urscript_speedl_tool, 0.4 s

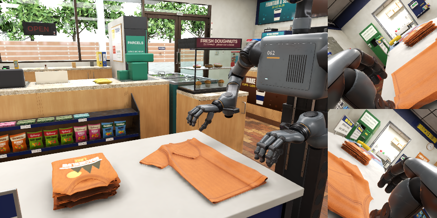R 157 341 1026, -50 83 -25, -74 -57 -37, 44, tips 16 17 124, 26 77 124, 6 77 125, -15 77 121. L 330 344 682, -50 83 -25, 74 56 37, 43, tips 17 -17 123, 26 -77 125, 6 -77 125, -15 -77 121. Base. Camera 1221, 0 24 97, 100 0 0

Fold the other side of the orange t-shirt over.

speedl(in_tool([0.001, 0.037, -0.040, 0.16, 0.01, -0.01]), a=5) # right
rq_move(137) # right
set_thumb([0.000, 0.000, 0.000]) # right
set_index([0.000, 0.000, 0.000]) # right
set_middle([0.000, 0.000, 0.000]) # right
set_ring([0.000, 0.000, 0.000]) # right
speedl(in_tool([0.002, -0.040, -0.040, -0.17, 0.01, 0.00]), a=5) # left
rq_move(139) # left
set_thumb([0.000, 0.000, 0.000]) # left
set_index([0.000, 0.000, 0.000]) # left
set_middle([0.000, 0.000, 0.000]) # left
set_ring([0.000, 0.000, 0.000]) # left
set_base([0.000, 0.000, 0.000])
